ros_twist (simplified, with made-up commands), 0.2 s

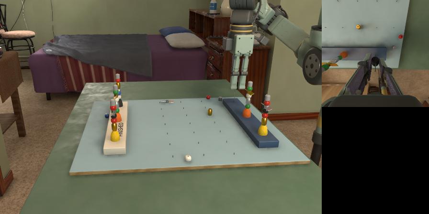R 474 -64 95, 0 0 -100, 1 -100 0, 19. Base. Camera 774 783 355, -7 -93 -37, -100 8 0

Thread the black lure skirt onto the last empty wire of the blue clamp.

twist: {linear: {x: 0.002, y: -0.002, z: -0.128}, angular: {x: 0.00, y: 0.00, z: 0.00}}
gripper: {position: 0.015}
cmd_vel: {linear: {x: 0.000, y: 0.000}, angular: {z: 0.00}}
